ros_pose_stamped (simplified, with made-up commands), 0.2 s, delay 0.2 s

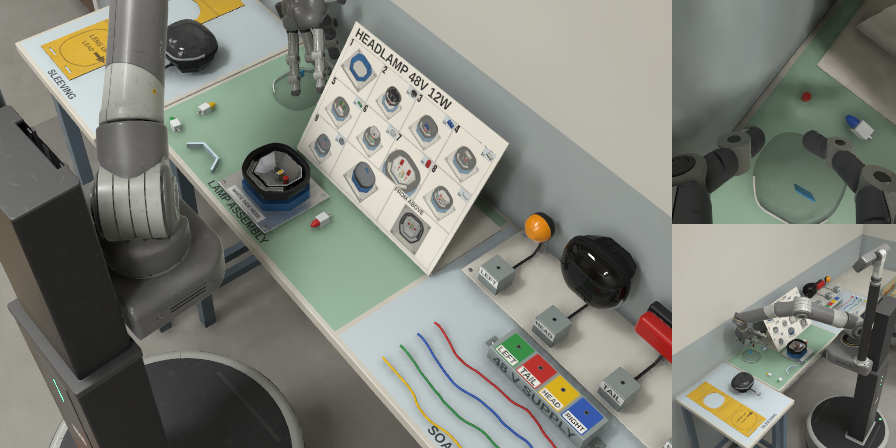R 681 256 85, 18 -37 -91, -86 -51 3, 35, tips 0 -30 176, 30 125 157, 0 28 178, -30 124 157. Camera -305 -864 1322, 43 47 -77, 75 -66 1
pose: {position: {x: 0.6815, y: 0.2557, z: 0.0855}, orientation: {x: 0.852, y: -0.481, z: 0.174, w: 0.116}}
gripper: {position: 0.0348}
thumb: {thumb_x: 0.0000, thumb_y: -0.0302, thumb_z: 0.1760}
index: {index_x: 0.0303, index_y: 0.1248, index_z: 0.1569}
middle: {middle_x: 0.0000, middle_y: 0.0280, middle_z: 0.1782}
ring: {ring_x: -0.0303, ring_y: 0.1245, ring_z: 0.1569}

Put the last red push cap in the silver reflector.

pose: {position: {x: 0.6817, y: 0.1997, z: 0.0550}, orientation: {x: 0.852, y: -0.481, z: 0.174, w: 0.116}}
gripper: {position: 0.0170}
thumb: {thumb_x: 0.0000, thumb_y: -0.0206, thumb_z: 0.1739}
index: {index_x: 0.0303, index_y: 0.1218, index_z: 0.1599}
middle: {middle_x: 0.0000, middle_y: 0.0163, middle_z: 0.1751}
ring: {ring_x: -0.0303, ring_y: 0.1195, ring_z: 0.1619}
